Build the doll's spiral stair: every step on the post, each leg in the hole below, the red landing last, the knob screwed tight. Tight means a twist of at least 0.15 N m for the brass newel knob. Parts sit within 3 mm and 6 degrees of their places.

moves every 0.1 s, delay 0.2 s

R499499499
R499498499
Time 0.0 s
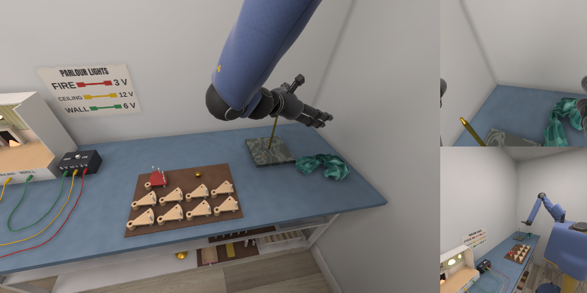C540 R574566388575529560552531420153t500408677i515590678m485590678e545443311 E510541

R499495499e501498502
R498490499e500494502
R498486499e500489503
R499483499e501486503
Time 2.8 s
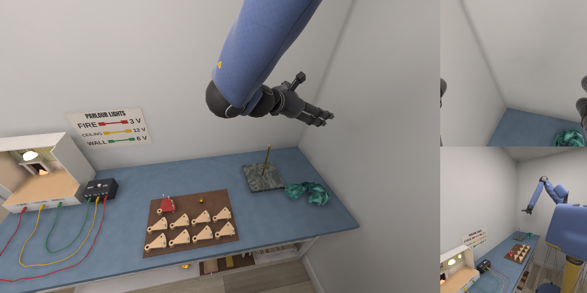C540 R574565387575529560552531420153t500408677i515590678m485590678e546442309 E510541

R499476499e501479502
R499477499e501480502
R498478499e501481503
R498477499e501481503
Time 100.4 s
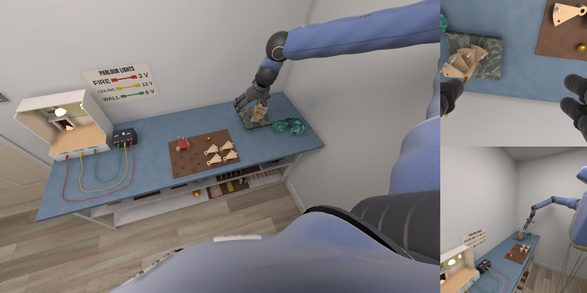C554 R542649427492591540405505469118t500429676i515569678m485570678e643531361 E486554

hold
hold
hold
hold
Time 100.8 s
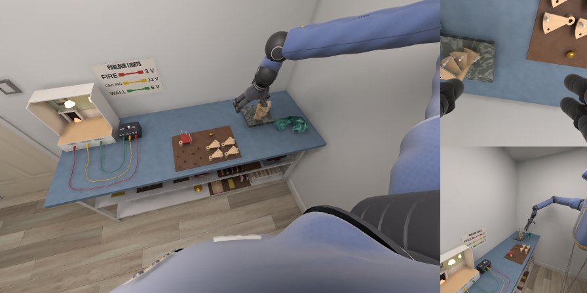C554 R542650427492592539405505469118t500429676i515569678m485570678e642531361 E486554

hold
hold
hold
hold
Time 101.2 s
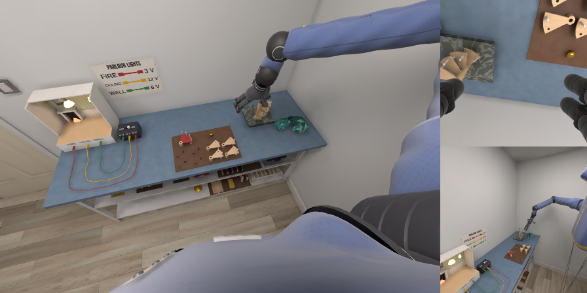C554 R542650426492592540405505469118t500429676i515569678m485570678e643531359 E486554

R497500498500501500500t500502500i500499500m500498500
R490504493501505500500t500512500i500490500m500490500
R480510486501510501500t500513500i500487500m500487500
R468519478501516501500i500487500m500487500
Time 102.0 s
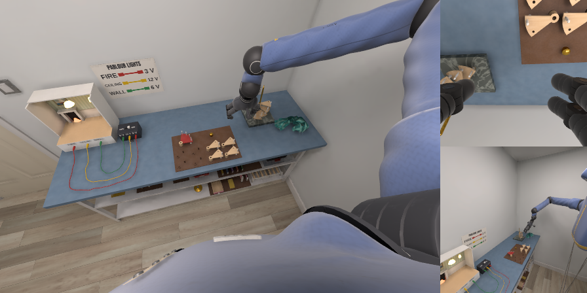C554 R527661416502590543400503499085t500443676i515550678m485550678e620534375 E486554

R462535473502521500500t500510500i500496500m500497500e423526529
R462539473502521500500t500502500m500498500e419531525
R461542474503521500500t500504500i500494500m500494500e419537519
R462545475503520500500t500505500i500499500m500499500e423540512
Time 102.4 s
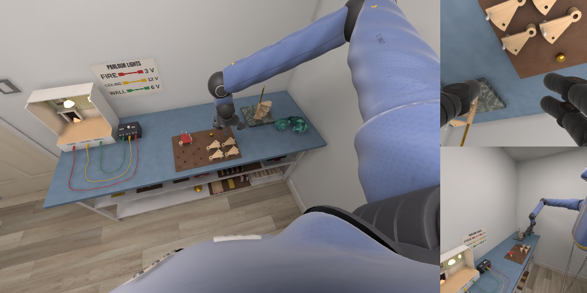C554 R513674407513589543403502525071t500451677i515544678m485544678e597541385 E486554

R464545476503519500500t500505500i500498500m500498500
R466543477502518499500i500502500m500502500e429534501
R470540478502516499500e425514498
R475531483502513500500e430498495
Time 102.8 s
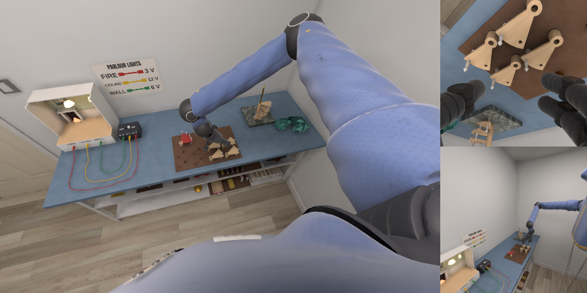C554 R497696396527588540416501555063t500456677i515541678m485541678e556560391 E486554

R482521488501509500500e449492495
R490512492500505500500e470495496
R496504496500502500500e486496498
Re499500500
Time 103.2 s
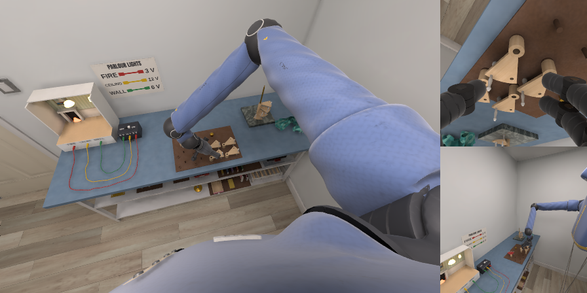C554 R490706391533586538425500566065t500456677i515542678m485543678e533558389 E486554

hold
R500499499
hold
hold
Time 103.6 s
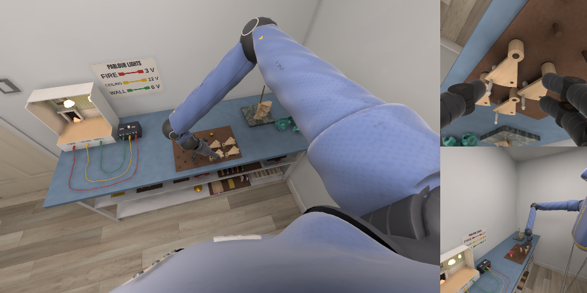C554 R490706391533587538425500566065t500456677i515542678m485543678e532558389 E486554

R499499499
hold
hold
R500499499
hold
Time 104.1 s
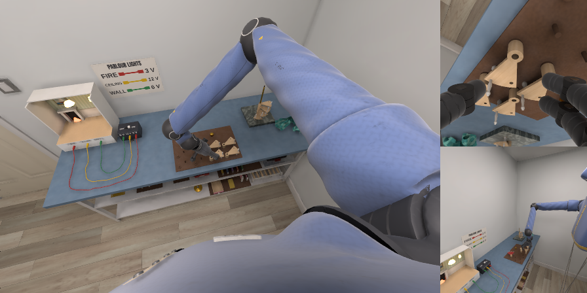C554 R490706391533587538425500566065t500456677i515542678m485543678e532558389 E486554

R500500499t500503500i500497500m500497500
R499510497t500512500i500488500m500489500
R499522496t500512500m500488500
R499530496500499500500t500512500i500488500m500488500e493524496
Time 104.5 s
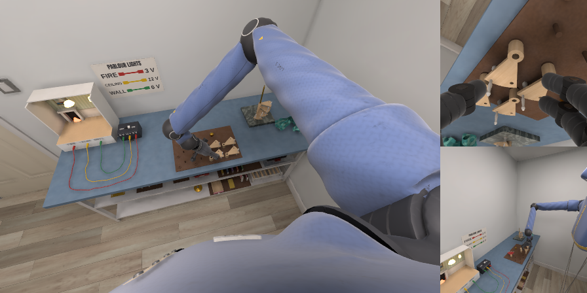C554 R490708391533587538425500566057t500460677i515539678m485539678e532559389 E486554

R499530497t500512500i500488500m500488500
R499526497t500512500i500488500m500489500
R499520498t500512500i500488500m500488500
R499510498t500501500i500499500m500499500
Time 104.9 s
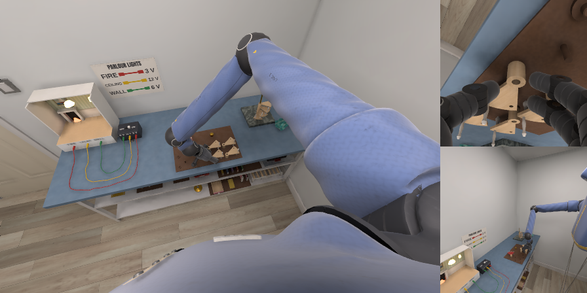C554 R490721390533586538425500566026t500476677i515523678m485524678e529569387 E486554

R499503499t500504498i500497499m500498499
Rt500507497i500496498m500496498
Rt500510497i500494498m500493498
Rt500507497i500494498
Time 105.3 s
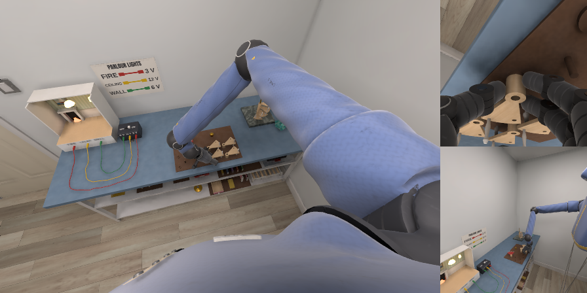C554 R490724390533587538425500566015t500482676i515519677m485519677e529571387 E486554

Ri500493498
Rt500507498
Ri500494499
hold
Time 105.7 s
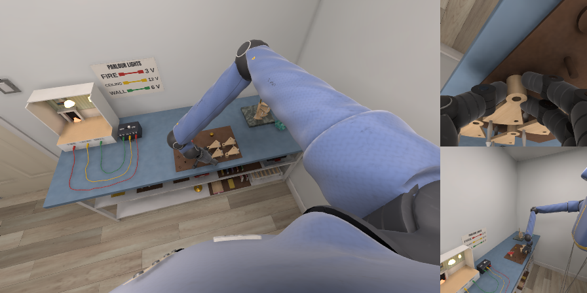C554 R490724390533587538424500566013t500482675i515518677m485518677e529571387 E486554

hold
R500493499
R500485499
R500476499t500505498i500495499e502482503
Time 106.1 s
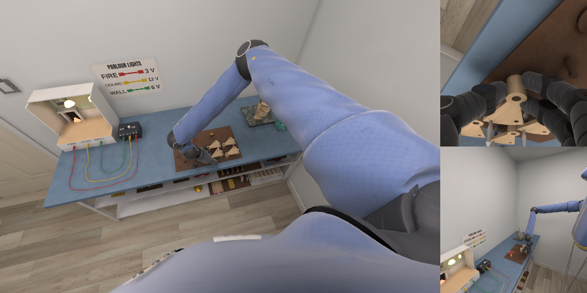C554 R490723390533587538424500566013t500482676i515518677m485518677e530571387 E486554

R501470499t500504498i500496499m500497499e504476504
R503463503m500496499e510472505
R509457511i500498499e519468506
R522456526499501500500t500505498i500497499e537462508
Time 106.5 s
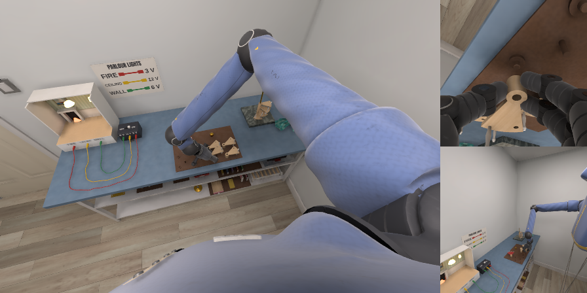C554 R490712390532587538424499565013t500482676i515517677m485518677e532561388 E486554

R534459540t500506498i500496499m500495498
R542461549499501501500t500507498m500494498
R543462550498501501500t500504499i500498499m500496499e561464501
R542461551e556466498
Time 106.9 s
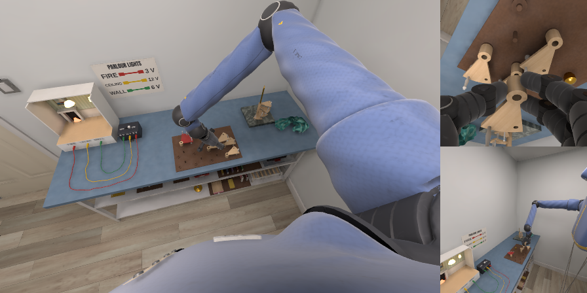C554 R503695405532587537425500566013t500483676i515517677m485518677e551546391 E486554

R541460550499501500500i500497499e554469495
R541460549499501501500e552473493
R543461550499501501500e552474490
R543461550e547477489
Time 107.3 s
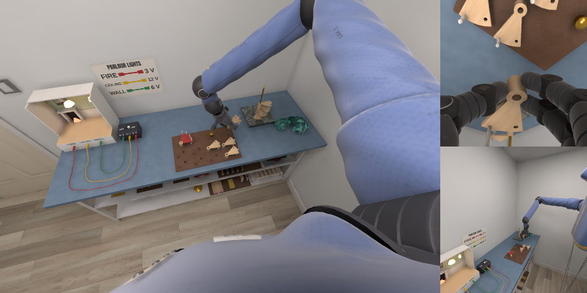C554 R520679426531589534426500567013t500482676i515517677m485518678e573531389 E486554

R543461551500501501500t500505498e542479488
R542461550499501501500t500506498i500496499m500495498e544491488
R541462550t500505498i500497499e542501489
R542468550500501501500t500504498m500496498e533503491
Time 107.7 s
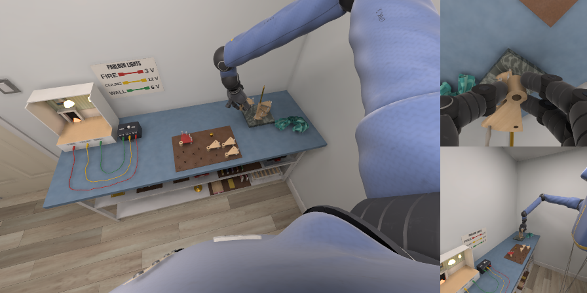C554 R538664448530590532426500568013t500482676i515517677m485518678e592522384 E486554

R542473550500501501500t500505498i500496499m500495498e526507493
R541480549t500504498i500497499m500496499e522515495
R540486547500500500500t500505498e513515498
R538493544500501500500t500506497i500496498m500495498e504512500
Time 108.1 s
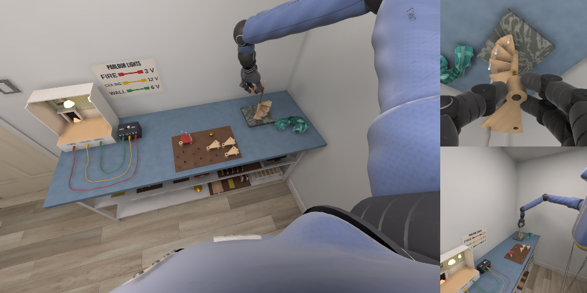C554 R556653469529591530427500569013t500482676i515517677m485518677e604525380 E486554

R533497540t500507498m500494498e499517503
R524499529501500500500i500495499m500493498e501521503
R515499519t500507498i500495499e500519503
R507499508501500500500
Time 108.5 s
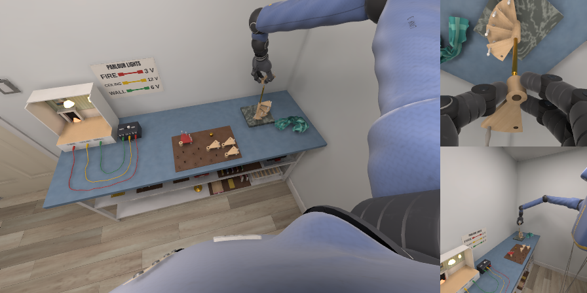C554 R570652485528591529428501569012t500483676i515516677m485518677e606530380 E486554

Rt500504498i500497499m500496499
hold
hold
R499500499
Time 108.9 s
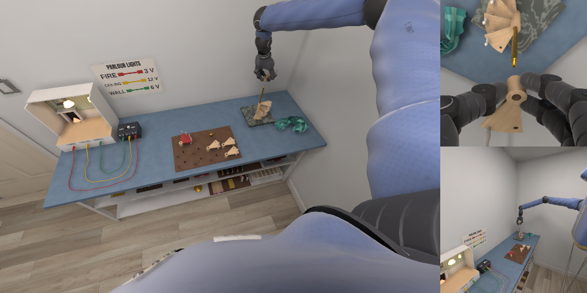C554 R572652488528591529428500569013t500482676i515516677m485518678e606532380 E486554

R500506498499502503500
R501512497498505506500
R502515496498505507500
R500514497499504505500
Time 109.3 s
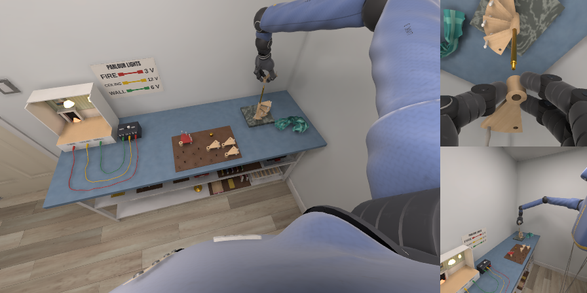C554 R573655487526593527430498572013t500482676i515516677m485518678e607534380 E486554

R500513497499502503500
R498512498
R498514498
R498519498
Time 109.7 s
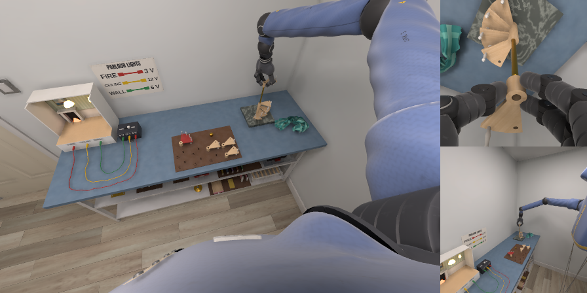C554 R573661487522594525433496574013t500482676i515516677m485518678e608539380 E486554

R499524498501500499500
R499528499502501498500
R498531498503501497500
R498531498504500496500
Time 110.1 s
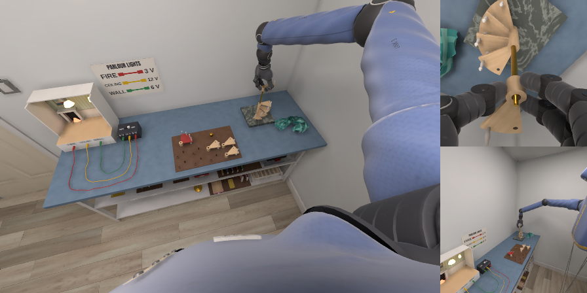C554 R573672487523594525433496574013t500482676i515516677m485518678e606545382 E486554

R498533498504500497500
R498533498503500498500t500506498m500495498
R499528498t500505499m500496499
R499521498t500506498m500496498
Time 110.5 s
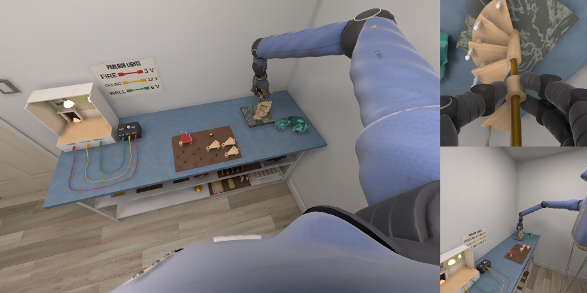C554 R573686487527592529434496575013t500481676i515516677m485517677e603554383 E486554

R499510499t500507498i500497499m500495498
Rt500505498i500498499m500496498
hold
Rt500506498
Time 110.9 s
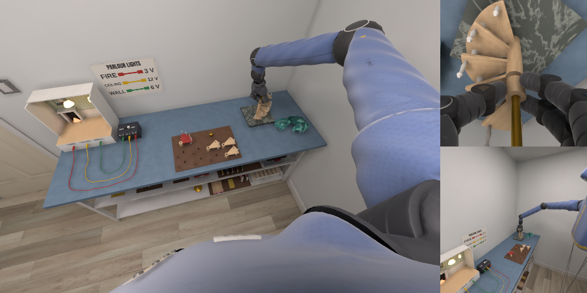C554 R573692487528592529433496575013t500482676i515516677m485517677e601558383 E486554

hold
R499498499500501499500
R499498499500502499500
R498500499t500507497i500497499m500495498
R499502498t500508497i500496499m500494498
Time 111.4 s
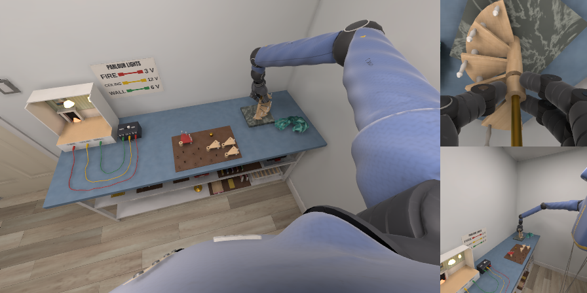C554 R573692487528591529434497575013t500482676i515516677m485517677e600558383 E486554

R499504498
R499504498
R499502499t500505499i500498500m500496499
hold
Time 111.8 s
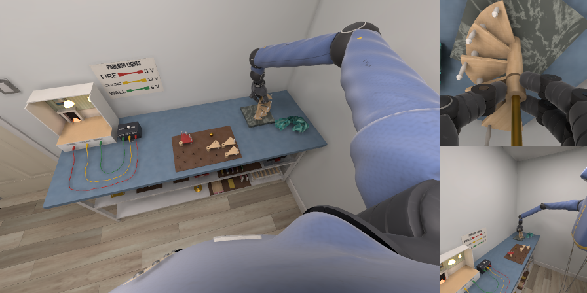C554 R573694487529591529435497576013t500482676i515516677m485517677e600560383 E486554

Rt500506498
Rt500507497i500497499m500495498
Rt500506498m500496499
Rt500502500i500499500m500499500
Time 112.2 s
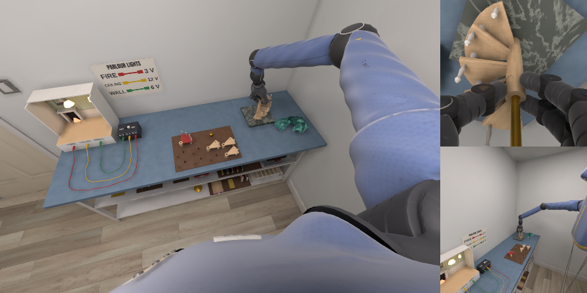C554 R573694487529591529435497576013t500482676i515516677m485518677e600560383 E486554

R499498498t500499500i500501500m500501500
Rt500498500i500503500m500502500
Rt500497500i500504500m500503500
Rt500496500i500505500m500504500
